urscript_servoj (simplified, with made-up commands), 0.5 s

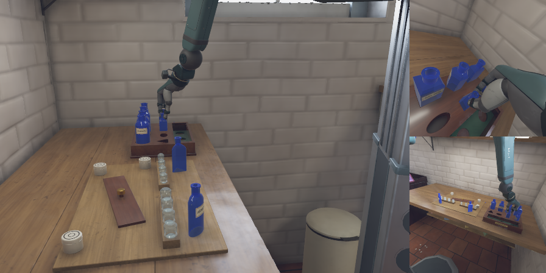R joints 26 85 74 -18 16, 629 -255 900, 11 13 -99, 78 -63 0, 6, tips 15 30 125, 16 60 126, 7 44 72. Torso joints 947. Camera 145 840 1159, 28 -92 -28, -96 -29 0
servoj([0.4589, 1.4894, 1.2941, -0.3102, 0.2818])
rq_move(238)
set_thumb([0.015, 0.030, 0.125])
set_index([0.016, 0.060, 0.126])
set_middle([0.007, 0.044, 0.072])
set_torso([0.947])

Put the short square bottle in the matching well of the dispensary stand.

servoj([0.4597, 1.4915, 1.2944, -0.3123, 0.2813])
rq_move(233)
set_thumb([0.015, 0.028, 0.125])
set_index([0.016, 0.062, 0.126])
